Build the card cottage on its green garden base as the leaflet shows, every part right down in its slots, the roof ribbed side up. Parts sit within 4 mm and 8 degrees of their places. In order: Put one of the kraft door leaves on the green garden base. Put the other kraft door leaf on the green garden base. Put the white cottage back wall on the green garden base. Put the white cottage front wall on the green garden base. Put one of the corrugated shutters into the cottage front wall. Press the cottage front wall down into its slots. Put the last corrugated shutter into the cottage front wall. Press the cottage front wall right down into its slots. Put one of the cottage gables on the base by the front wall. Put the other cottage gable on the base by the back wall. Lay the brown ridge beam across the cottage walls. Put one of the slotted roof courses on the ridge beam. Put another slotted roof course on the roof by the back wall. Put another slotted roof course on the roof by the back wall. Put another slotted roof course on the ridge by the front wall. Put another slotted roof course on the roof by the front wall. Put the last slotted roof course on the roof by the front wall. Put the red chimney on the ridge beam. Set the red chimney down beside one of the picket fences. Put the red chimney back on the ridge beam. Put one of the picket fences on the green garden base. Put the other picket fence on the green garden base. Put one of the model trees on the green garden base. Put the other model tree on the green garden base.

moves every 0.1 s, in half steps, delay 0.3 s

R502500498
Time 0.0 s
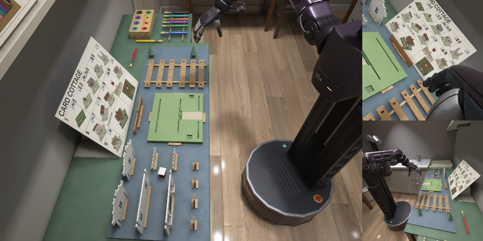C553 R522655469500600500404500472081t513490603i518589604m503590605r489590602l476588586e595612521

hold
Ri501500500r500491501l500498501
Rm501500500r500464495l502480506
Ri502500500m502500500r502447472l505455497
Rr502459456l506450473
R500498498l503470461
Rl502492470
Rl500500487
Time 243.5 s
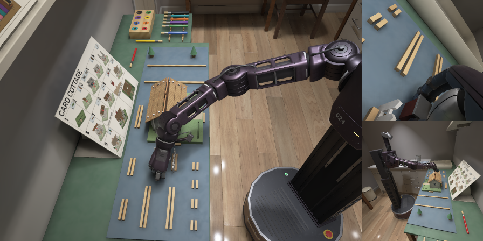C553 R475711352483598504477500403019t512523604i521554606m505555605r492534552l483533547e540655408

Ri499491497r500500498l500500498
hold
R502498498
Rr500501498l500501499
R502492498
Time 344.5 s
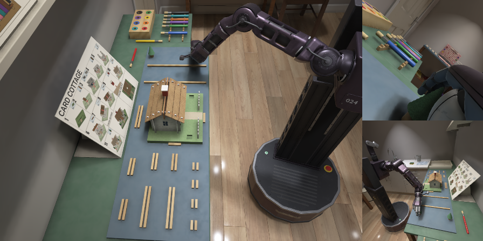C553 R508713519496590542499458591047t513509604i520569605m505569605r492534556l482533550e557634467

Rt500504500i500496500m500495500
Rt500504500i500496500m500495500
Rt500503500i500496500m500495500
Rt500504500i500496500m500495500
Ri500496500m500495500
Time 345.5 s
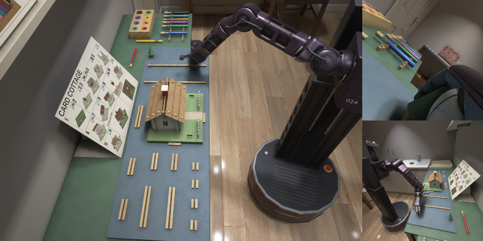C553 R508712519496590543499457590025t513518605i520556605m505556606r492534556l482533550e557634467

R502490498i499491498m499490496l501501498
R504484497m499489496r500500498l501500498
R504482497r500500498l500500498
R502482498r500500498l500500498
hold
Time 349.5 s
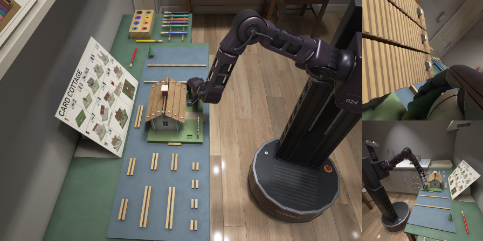C553 R503707445484593533467463587022t513521604i520555605m505555605r492535548l482534543e549617426

R504504499502500500500t501517495m500491497r500501499l500501499
R502508500
R502510500
R502510500
R502510500
R502508500
hold
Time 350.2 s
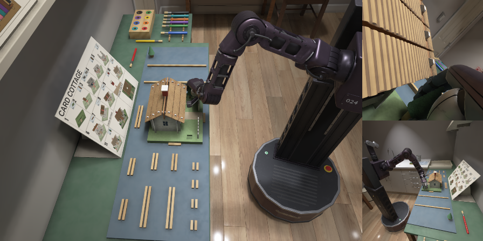C553 R503708445484593534467463587022t513521604i520556605m505556606r492535547l482535542e548619426

hold
hold
R502498498t500509498i499495499m500495498
Rt499500500i500499500m500499500
R504496497t500498500i500502500m500502500
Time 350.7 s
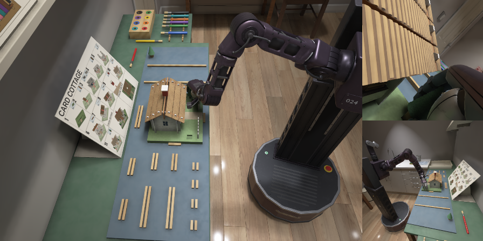C553 R503710445484593534467463587022t513522604i520556605m505556606r492535547l482535542e548620426

R504496497t500496500i500504500m500504500
R504496497t500494500i500508500m500508500r500500501l500500501
R501496496i500506500m500506500r500499505l500499503
R502496498t500498500r500499504l501498505
R504494497m500500499l500499503
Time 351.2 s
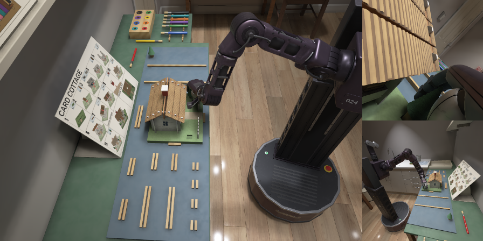C553 R503709444484593534467463587031t513517604i520561606m505561606r492535547l482535543e548619426

R505484495r500500502
R505470491l500500501
R506448487r500500502
R508428485l500500501
R508408487r500500502l500500501
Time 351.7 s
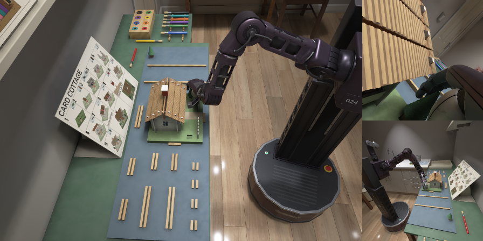C553 R504706443484593534467463587036t513515604i520564606m505563605r492534552l481534547e549617426

R507398491r500499502l501499503e551432500
R503394495e553434503
R502400498e550444508
R502420500e538460510
R502450500
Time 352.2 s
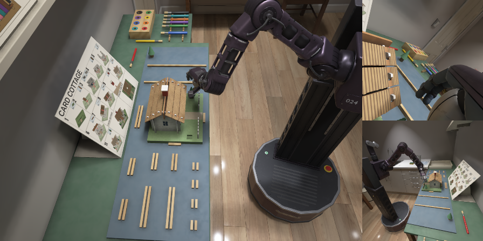C553 R505685441484593534467463587036t513515604i520564606m505563605r492534555l482532550e559602425

R500474500
hold
hold
hold
hold
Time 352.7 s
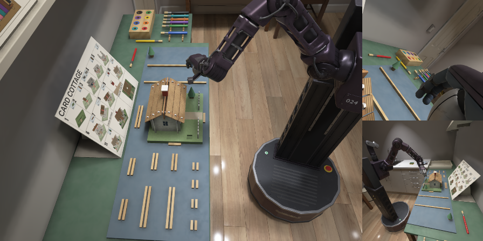C553 R505673441484593534467463587036t513515604i520564606m505563605r492533555l482532550e565596427

hold
B499498500
B494490500
B487480499
R499502504 B480469498
B474459498
B469451498
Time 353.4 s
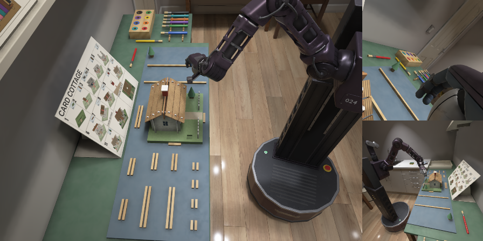C553 R502673443484593534467462587036t513515604i520564606m505563605r492533555l482532550e562596430

B466446498
B464444497
B464443498
B465444498
B467448498
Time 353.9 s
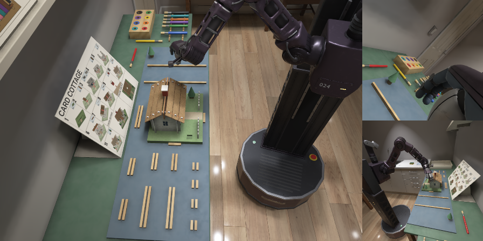C553 R484674469485593534468463587036t513515604i520564606m505563605r492533555l482532550e545596454

B471454498
B476462498
B482471498
B489483499
B495493500
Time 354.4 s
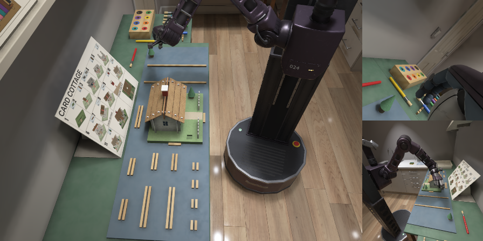C553 R466674494485593534469463587036t513515604i520564606m505563605r492533555l482532550e527596479

hold
hold
hold
hold
hold
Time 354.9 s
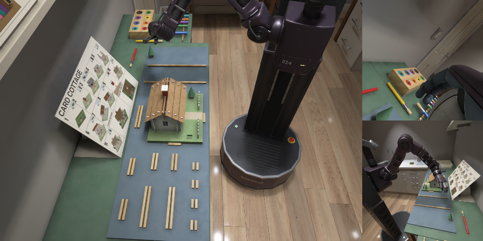C553 R463673497484593534469462587036t513515604i520564606m505563605r492533555l482532550e524596483

hold
Rt500499500i500501500m500501500
R501498504500502500500t500494500i500506500m500507500
R496500511500506500500
R492518524502510502500
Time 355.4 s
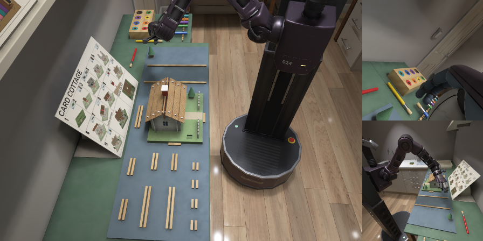C553 R463673498485593534469463587036t513515604i520564606m505563605r492533555l482532550e523596483

R486540535502516502500
R480564548504522501500e449554488
R475576557504528501500e442568479
R474582561506528501500e439580476
R475580559505528503500e443586485
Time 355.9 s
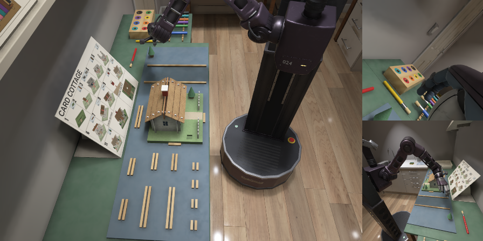C553 R460680505488592537478461590048t513509604i520570606m505570605r492533555l482532550e517602483

R482572548505522503500e455578499
R488560535502514502500e467566508
R495546519500508502500e477550506
R499532508500504502500e486534498
R500516502e491520495
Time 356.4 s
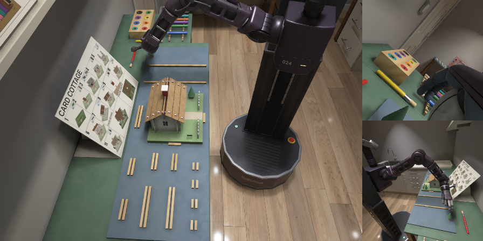C553 R454699518495591542497458591048t513509604i520570606m505570605r492533555l482532550e505620480

R502506500
hold
hold
hold
R500506502
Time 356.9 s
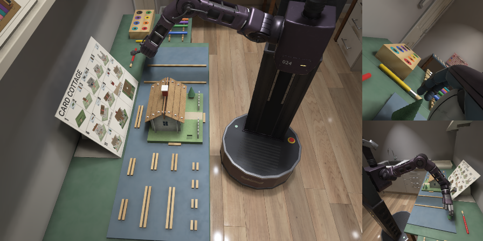C553 R454703519495591542499458591048t513509604i520570606m505570605r492533555l482532550e504624480

R501518508
R500532514
R499540518
R499538516
R500528514
R501514506
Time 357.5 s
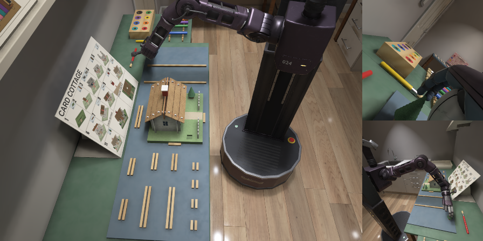C553 R454708521496590542499458591048t513509604i520570606m505570605r492533555l482532550e502629482

R502504502
hold
Rt500506500i500496500m500495500
hold
Rt500506500i500495500m500495500
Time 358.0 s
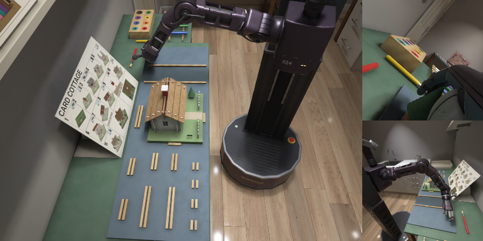C553 R453713523495591542499458591048t513509604i520570606m505570605r492533555l482532550e501632483

Rt500504500i500495500m500495500
Rt500504500i500494500m500495500
Rt500504500i500494500m500495500
Rt500504500i500494500m500495500
Rt500504500i500494500m500495500
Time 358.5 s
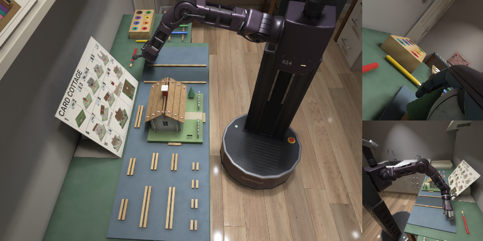C553 R453713523495591542499458591033t513516605i520562606m505562605r492533555l482532550e501632483

Rt500504500i500494500m500495500
Rt500499500i500499500m500495500
Rt500505499i499496499m500499499l500500499
Rt501513497i499493498m500496498r500501498l500500498
Rt502520494i499490497m500494497r500500497
Rm500493497l501500498
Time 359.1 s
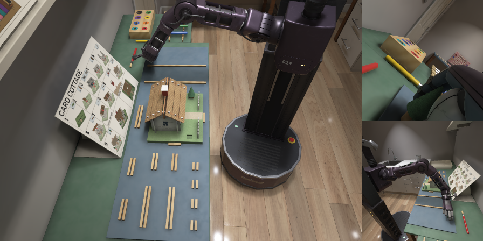C553 R453712523495591542499458591025t513519605i520556606m505556606r492533555l482532550e501632483

Rt502518495i498489497m499491497r500500498l501500498
R502492500r500500498l501500498
R502486500i498488496r500500498l500500498
R502480498r500500498l500500498
R504480499
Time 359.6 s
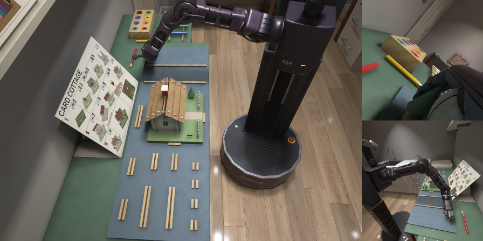C553 R453713523495591542499458591021t513522604i520556606m505556605r492534552l483532547e501632483

R502486500i498489497m500492497r499500498l500501498
R502494500
hold
Rr500501499l500501499
hold
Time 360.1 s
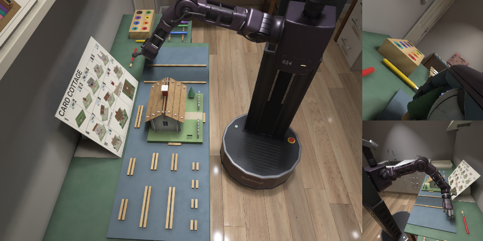C553 R454709523495591542499458591021t513521604i520555606m505555605r492533549l483533545e502629483

hold
R502486500
R504470499r500501499l500501499
R517444505500504500500
R535426512500508500500
R559420525502516500500
R581430533502524502500e535432492
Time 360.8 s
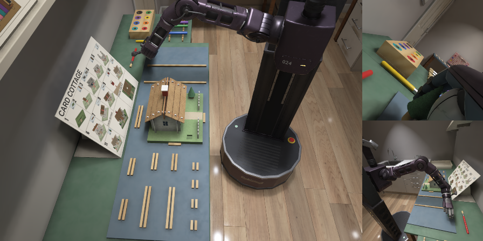C553 R454706523495591542499458591021t513521604i520555606m505555605r492535547l482535543e503625482

R596444541502528502500
R605454543502530502500
R609462544502532502500
R609466544502532502500
R609468544502532500500
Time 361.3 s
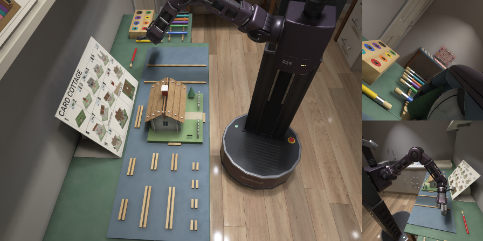C553 R470689531501590543514457589021t513521604i520555606m505555605r492535547l482535542e512608481

R609470544502532500500
R609470544502532502500
R607468545502532502500
R602470542504530501500
R591472537502526500500
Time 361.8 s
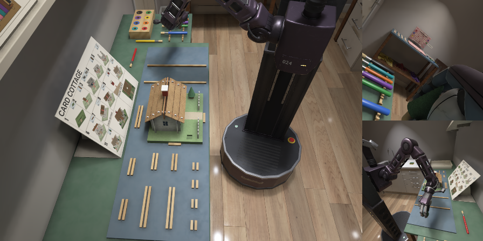C553 R494682541510590543535457583021t513521604i520555606m505555605r492535547l482535542e519600483

R567480527502520500500
R543486517502512500500e503498495
R522494508502506500500e494504489
hold
hold
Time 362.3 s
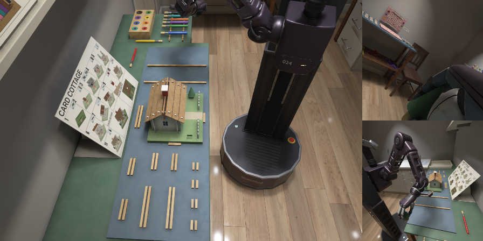C553 R518675551518590541554456572021t513521604i520555606m505555605r492535547l482535542e526594485

hold
B502501503
B510502512
B521504525
B532507539
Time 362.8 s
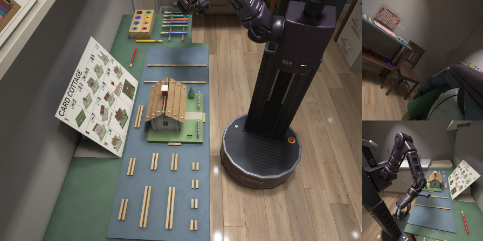C553 R519675552519589541555456571021t513521604i520555606m505555605r492535547l482535542e526594484

B542511551
B550513561
B557515570
Rt501518495i498488496r500501500 B561516576
B564518580
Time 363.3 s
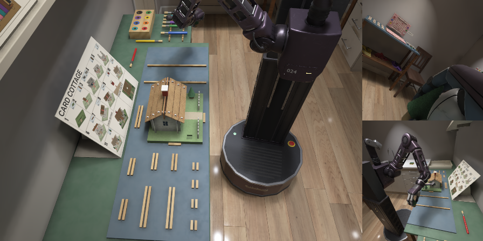C553 R508675519513589543544456578021t513521604i520555606m505555605r492535547l482535542e525594452

B564518580
B564518579
B560516574
B554515567
B548512559
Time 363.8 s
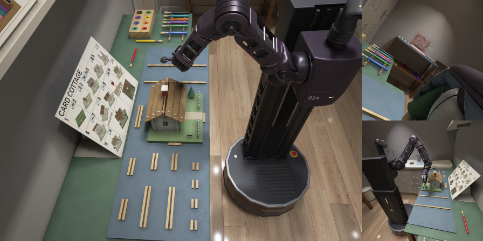C553 R501675453500589545521456587021t512521604i520555606m505555605r492536547l482535542e535594394

B539510548
B529507536
B517504521
hold
hold
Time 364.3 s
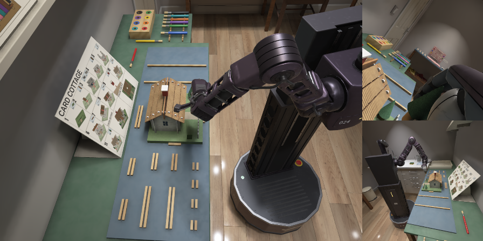C553 R508675406492589545504455589021t512521604i520555606m505555605r492536547l482535542e552594356

hold
hold
hold
hold
hold
